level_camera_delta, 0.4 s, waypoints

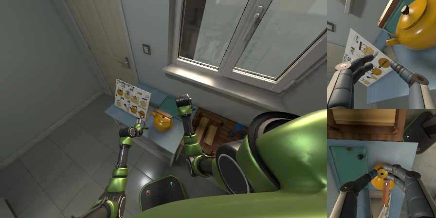R 143 692 480, 1 100 0, -40 1 -92, 15, tips 0 -17 145, 12 13 145, -12 17 147. L -164 773 469, 18 37 91, 30 86 -41, 36, tips 0 27 146, 12 -26 147, -12 -26 147. Base. Head -18 52. Camera 950, 0 79 61, 100 0 0

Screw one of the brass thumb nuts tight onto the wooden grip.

R420490520500464501486t500508497i500496498m500490496 L550490510522527516499t500500500i500500499m500500499 B500500500 E498500
